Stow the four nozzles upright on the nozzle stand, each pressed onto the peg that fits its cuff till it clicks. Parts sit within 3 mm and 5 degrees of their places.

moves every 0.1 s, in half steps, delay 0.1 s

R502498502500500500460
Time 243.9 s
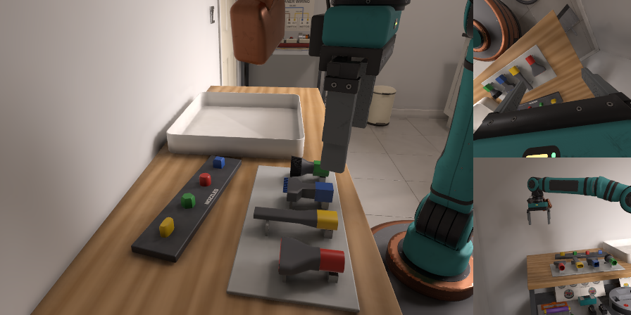C527 R528536326500600500451500413110

R505510507499498496460
R510528517497496492460
R514556530494492485500
R518582542491488479500
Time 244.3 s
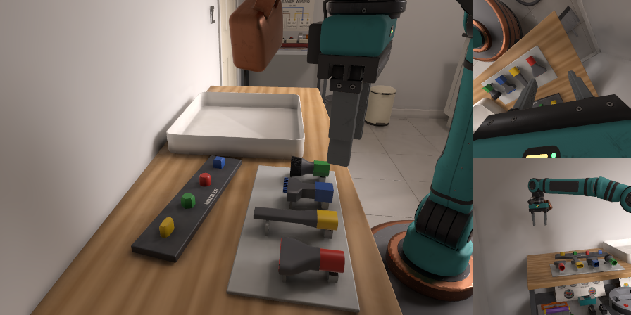C527 R528538327503600499453500412062

R519602552490484473500
R520616556490482469500
R519622560487482465500
R519624562487482465500
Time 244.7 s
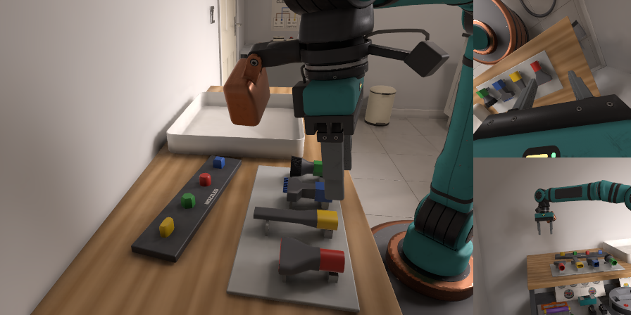C527 R531554335517598495460502408062

R517626562487480463500
R515624563487480465500
R513620561487480465500
R510614559489482467500
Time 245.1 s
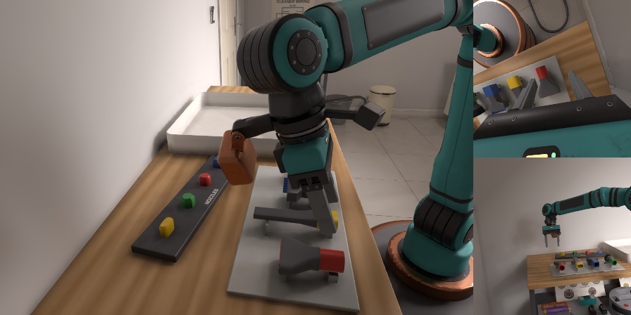C527 R533574344537593491471502404062

R509600553490484469500
R508584545492486475500
R507556533494490483500
R507532519497494490500
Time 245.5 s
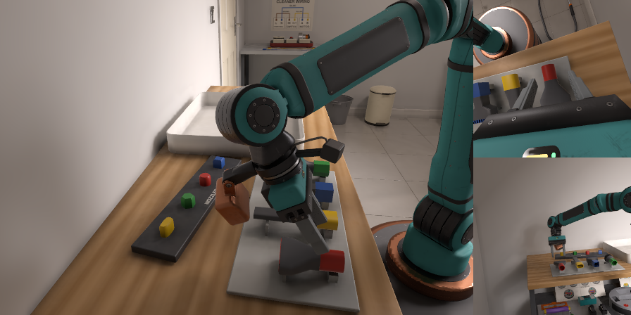C527 R534590352552585489479501402062

hold
hold
hold
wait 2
R502496502
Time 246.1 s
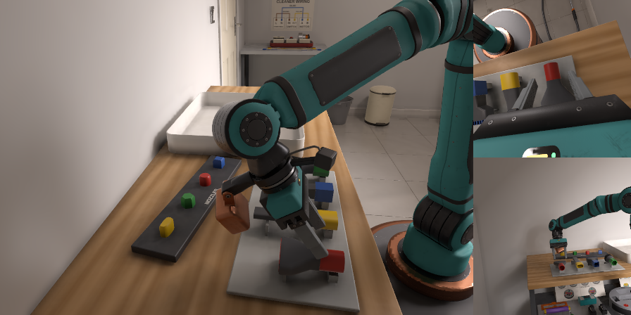C527 R535593354555583490481500402062

R502494502
hold
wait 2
R504500501
R514514500
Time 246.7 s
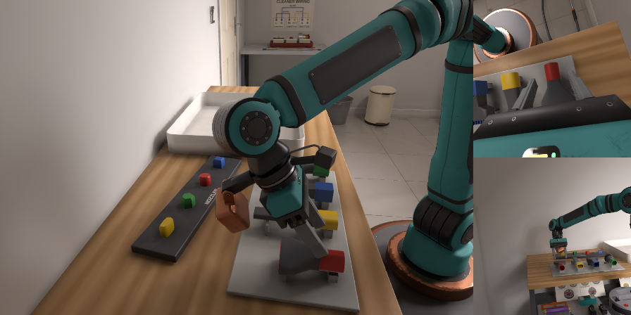C527 R535593354555583490481500402062

R524530499500498500500
R530550498
R530562498
R524560499500498500500
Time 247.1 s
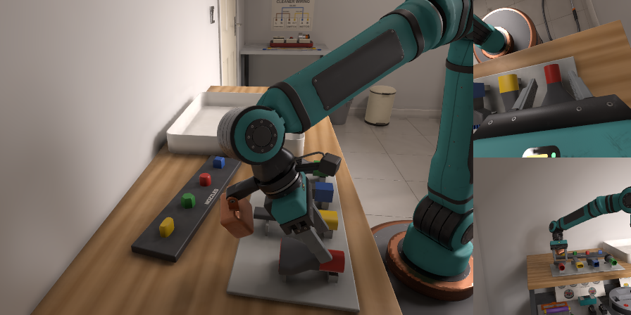C527 R537597354555583490482500402062

R516550498
R508530499
hold
hold
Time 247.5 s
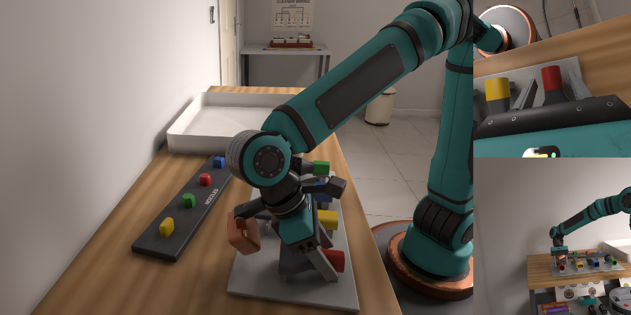C527 R540606353555583490483500402062

R502498502500500500460
R502498502500500500460
R502498502500500500460
R502498500500500500463
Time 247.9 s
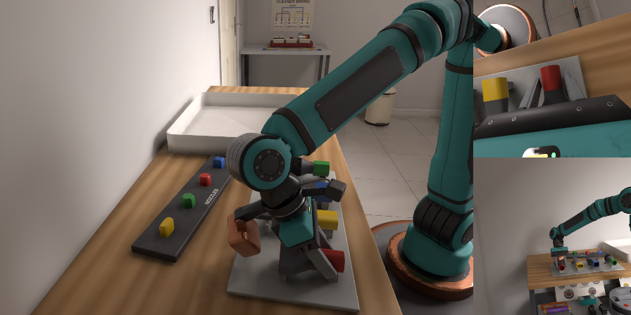C527 R540606353555583490483500402037

hold
hold
R500482502501500506500
R495466507502502512500
R482450517506502525500
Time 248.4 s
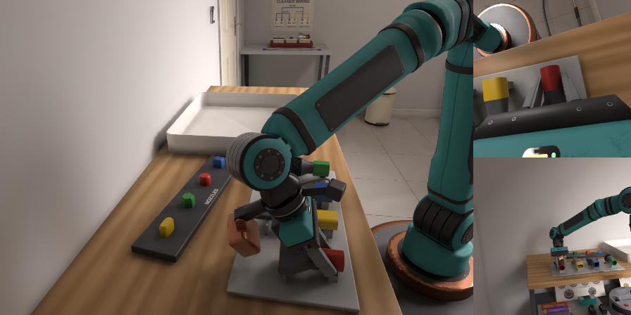C527 R540605353554583491483500402036

R467444527509504537500
R451446541512504545500
R439450553513504549500
R427458567513502551500
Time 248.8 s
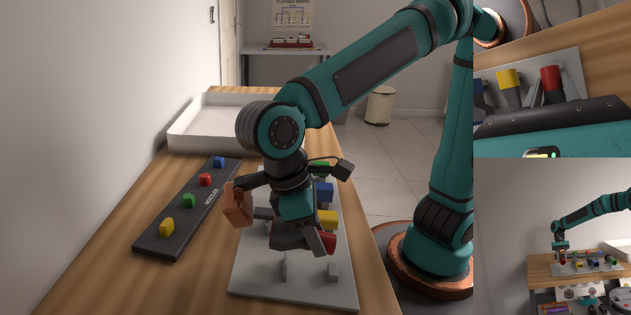C527 R534597358538592494480502402036

R416464576513502551500
R409472587513504551500
R405478598513504553500
R402484607513504553500
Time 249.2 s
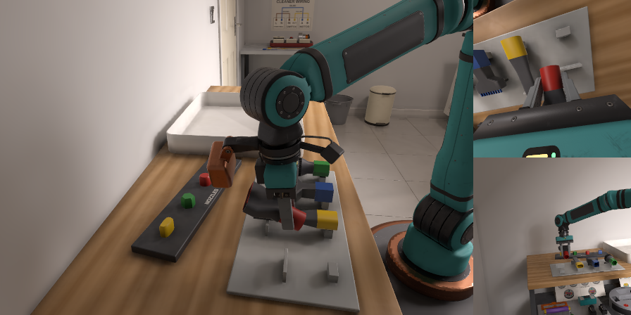C527 R521592369513599500478503402036

R399488615513504553500
R400490619513504553500
R400494623513504553500
R404498625513504553500
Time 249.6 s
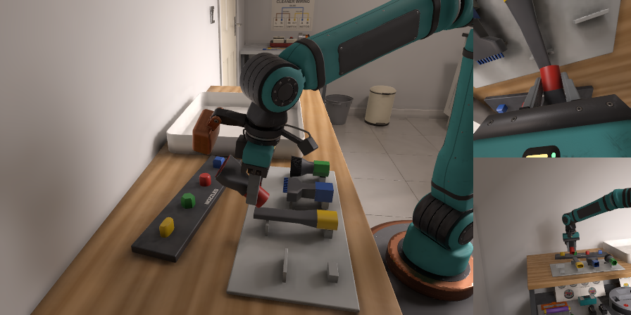C527 R505591387486599506475503403036

R407500626515504552500
R415504625515504552500
R420506620515504552500
R429510613513504553500
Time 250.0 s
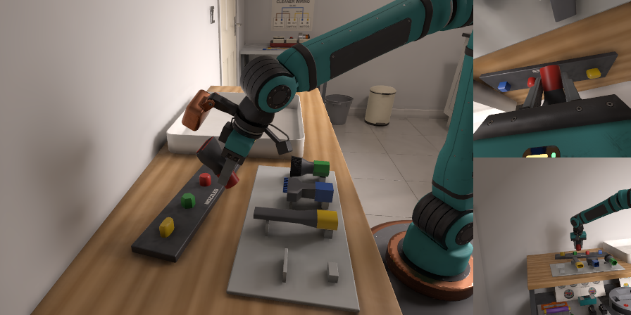C527 R491592406460591514472503404036

R436510606513504553500
R447512594513504553500
R457514583513502553500
R470516563513502549500
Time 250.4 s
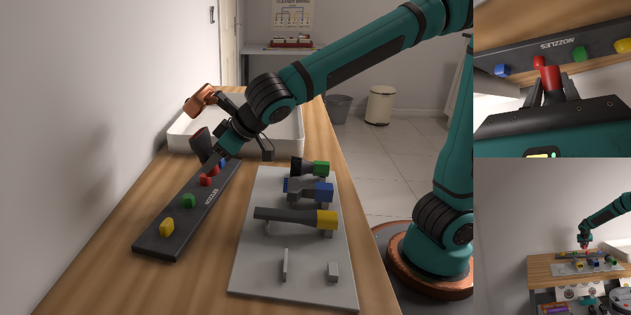C527 R481594422438575522469502405036

R482516545512502545500
R491512525509502533500
hold
R499502504
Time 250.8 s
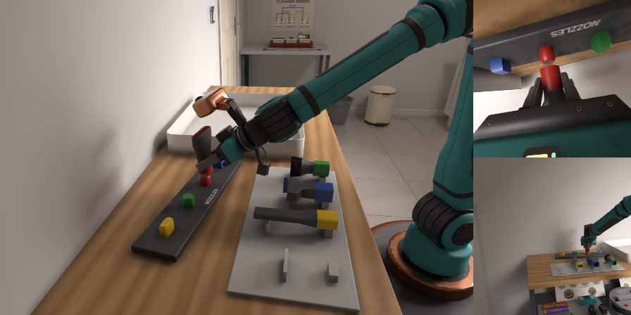C527 R477596429423558527467500405036

hold
hold
hold
R502504500500498502500
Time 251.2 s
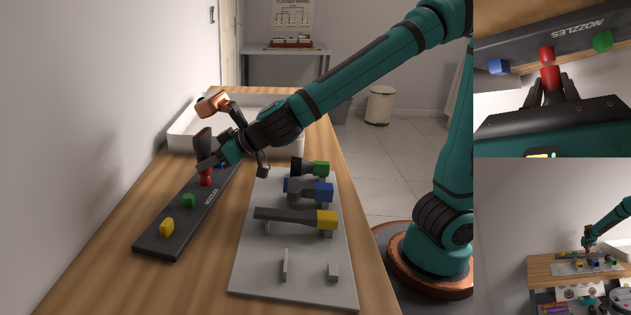C527 R477596430422556527467500405036

R502510500
R502518500
R502522502
R502526502
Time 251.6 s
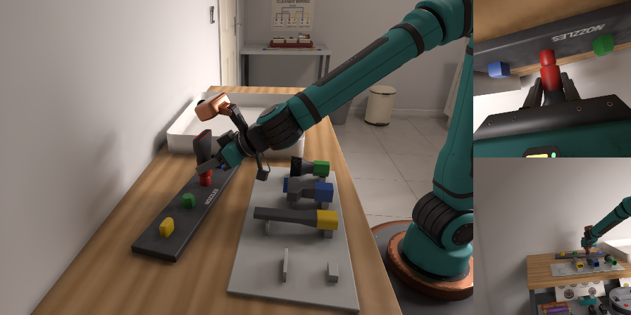C527 R477598429421556526468500405036

R502530502
R502530500
R502530500
R504530499
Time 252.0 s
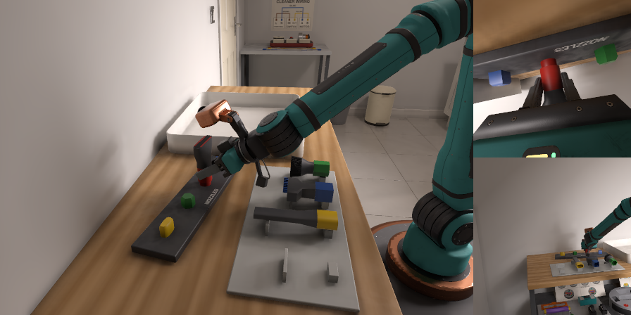C527 R477603429421555526468500405036

R504526501
hold
hold
hold
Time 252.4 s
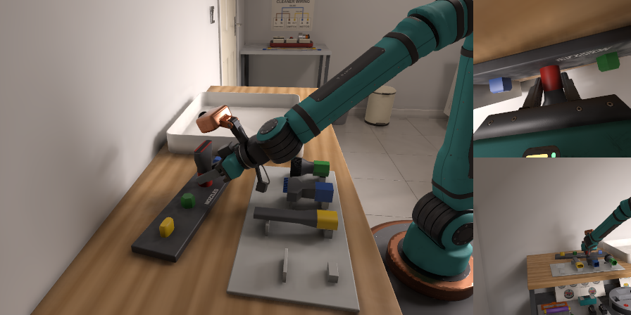C527 R477605429421555526468500405036

hold
R504502501
R504496501
R504494501
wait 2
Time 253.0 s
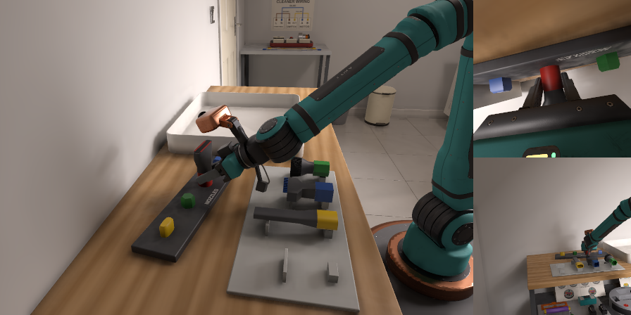C527 R477605429421555526468500405036

hold
hold
R504496501
R504498501500500500526
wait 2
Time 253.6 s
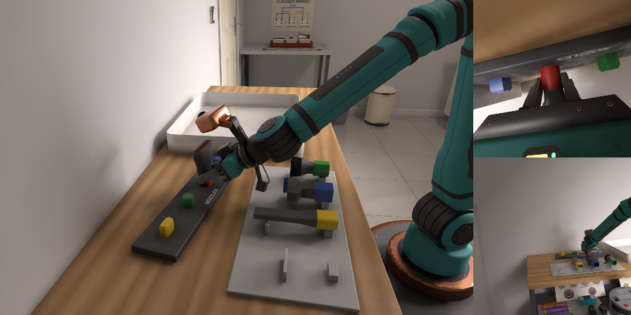C527 R477606430421556526468500405044

hold
hold
hold
R523494493498500488500
R546490483495500478500
